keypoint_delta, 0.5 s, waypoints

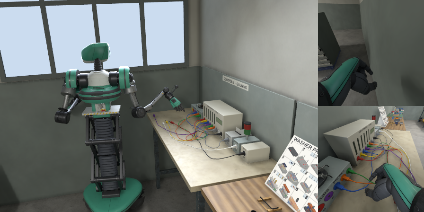R 176 739 2216, 53 81 25, 28 10 -95, 14, tips 15 26 124, 15 68 126, 6 43 74, -10 40 66, -21 39 60. L -874 750 2327, -18 81 56, 95 -2 33, 13, tips 15 -27 125, 15 -66 125, 6 -43 74, -10 -40 66, -22 -39 60. Base. Camera 850, -1 30 95, 100 5 0

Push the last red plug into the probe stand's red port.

R505508449432498555472497571t500500501i500499499m500500500r500500500l500500500 L500500500505500502496500499t500500500i500500500m500500500r500500500l500500500 B500500500
